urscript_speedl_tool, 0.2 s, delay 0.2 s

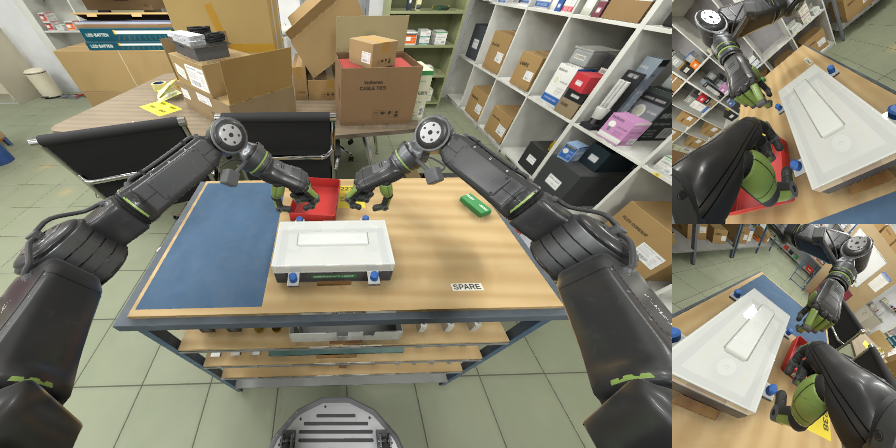R 75 403 434, -7 100 0, -100 -7 2, 14, tips 17 27 107, 17 67 108, 7 44 74, -10 40 66, -21 39 59. L -93 403 430, 6 100 0, -99 6 -8, 14, tips 17 -26 107, 17 -67 108, 7 -43 74, -10 -40 66, -22 -39 59. Base. Head 0 46. Camera 498, 0 72 69, 100 0 0

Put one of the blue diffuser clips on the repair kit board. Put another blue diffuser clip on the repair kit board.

speedl(in_tool([0.001, -0.002, 0.002, 0.03, 0.00, 0.07]), a=5) # right
rq_move(217) # right
set_thumb([0.000, 0.000, 0.000]) # right
set_index([0.000, 0.000, 0.000]) # right
set_middle([0.000, 0.000, 0.000]) # right
set_ring([0.000, 0.000, 0.000]) # right
set_little([0.000, 0.000, 0.000]) # right
speedl(in_tool([0.000, 0.000, 0.000, -0.02, 0.01, -0.04]), a=5) # left
rq_move(218) # left
set_thumb([0.000, 0.000, 0.000]) # left
set_index([0.000, 0.000, 0.000]) # left
set_middle([0.000, 0.000, 0.000]) # left
set_ring([0.000, 0.000, 0.000]) # left
set_little([0.000, 0.000, 0.000]) # left
set_base([0.000, 0.000, 0.00])
set_head([0.00, 0.00])
